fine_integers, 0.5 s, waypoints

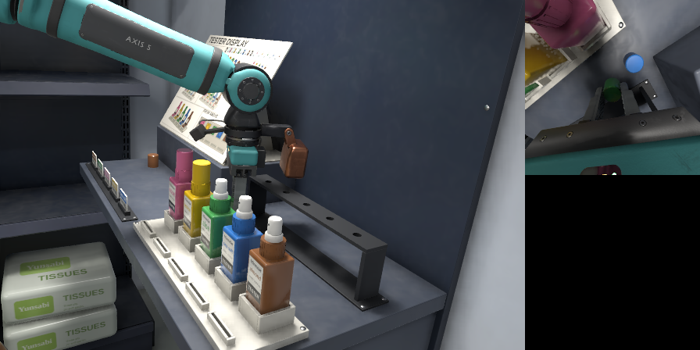R 743 56 857, 0 0 -100, 0 100 0, 29. Camera 650 -708 1165, 17 94 -31, 99 -15 9
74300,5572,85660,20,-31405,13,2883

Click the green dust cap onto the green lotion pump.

70942,-5797,99076,13,-31402,16,0
